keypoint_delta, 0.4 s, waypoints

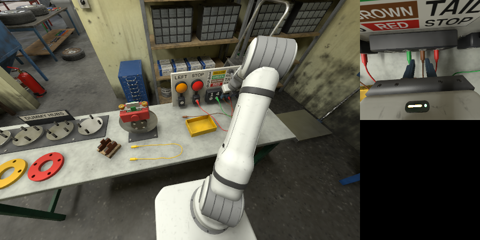R 298 560 696, -9 92 37, 97 0 24, 27. Base. Head -10 49. Camera 654, 0 75 66, 100 0 0

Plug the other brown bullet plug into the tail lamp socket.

R435461446472500462462500503 B500500500
